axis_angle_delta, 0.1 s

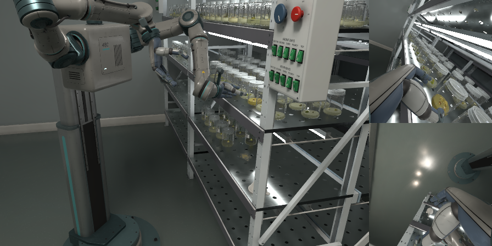R 466 -65 539, 90 22 -39, -34 -22 -91, 87, tips 15 -4 122, 21 99 121, 4 99 123, -12 99 120, -28 98 100. L 576 288 397, 76 57 -30, 60 -80 0, 74, tips 15 -3 122, 21 -92 122, 4 -93 123, -12 -92 120, -27 -91 103. Camera 940 -923 729, -43 83 -36, 88 47 0

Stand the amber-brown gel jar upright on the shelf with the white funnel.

right position: 0.0 0.0 0.0; gripper: 8.8; thumb: 0.0 0.0 0.0; index: 0.0 0.1 0.0; middle: 0.0 0.0 0.0; ring: 0.0 0.0 0.0; little: 0.0 0.1 0.0
left position: 2.4 1.7 -0.5; rotation: -0.31 0.10 -0.95 0.2; gripper: 7.3; thumb: 0.0 0.0 0.0; index: 0.0 0.1 0.0; middle: 0.0 0.1 0.0; ring: 0.0 0.0 0.0; little: -0.1 -0.1 0.0
